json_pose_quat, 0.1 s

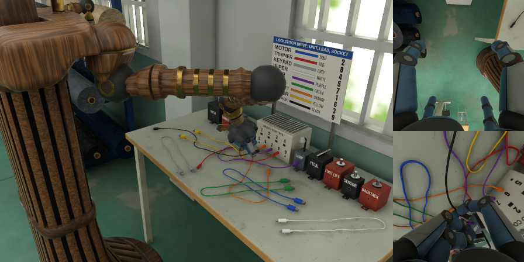R 645 -321 878, 35 -19 -92, 82 -42 40, 0, tips 0 33 125, 9 -1 163, 0 -29 68, -9 -1 163. L 399 650 1162, 0 0 -100, 67 -74 0, 195, tips 0 110 179, 110 0 179, 0 -110 179, -110 0 179. Base. Camera -351 -1149 1640, 57 69 -45, 77 -64 -2
{"right": {"position": [0.645, -0.321, 0.878], "rotation": [0.175, 0.835, 0.511, 0.103], "gripper": 0.000, "thumb": [0.000, 0.033, 0.125], "index": [0.009, -0.001, 0.163], "middle": [0.000, -0.029, 0.068], "ring": [-0.009, -0.001, 0.163]}, "left": {"position": [0.399, 0.650, 1.162], "rotation": [0.003, 0.933, 0.360, 0.000], "gripper": 0.195, "thumb": [0.000, 0.110, 0.179], "index": [0.110, 0.000, 0.179], "middle": [0.000, -0.110, 0.179], "ring": [-0.110, 0.000, 0.179]}, "base": [0.000, 0.000, 0.000]}

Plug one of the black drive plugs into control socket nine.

{"right": {"position": [0.655, -0.336, 0.874], "rotation": [0.150, 0.780, 0.596, 0.116], "thumb": [0.000, 0.034, 0.121], "index": [-0.004, -0.001, 0.153], "middle": [0.001, -0.019, 0.046], "ring": [0.005, -0.001, 0.152]}, "left": {"position": [0.400, 0.650, 1.162]}}
